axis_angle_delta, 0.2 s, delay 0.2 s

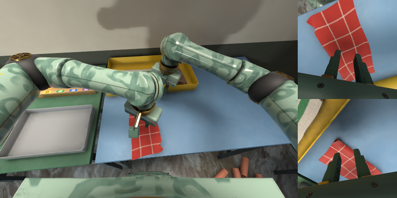R 486 -53 904, -8 14 -99, -47 -88 -9, 27. L 332 23 905, 2 5 -100, 46 89 6, 28. Base. Camera 153 0 1323, 57 0 -82, 0 -100 0

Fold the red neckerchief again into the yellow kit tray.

right position: 0.0 0.7 0.2; rotation: -0.31 0.14 -0.94 15.4; gripper: 3.6
left position: 3.3 2.6 0.2; rotation: -0.42 -0.21 -0.88 17.3; gripper: 3.7
base: 0.0 0.0 0.0
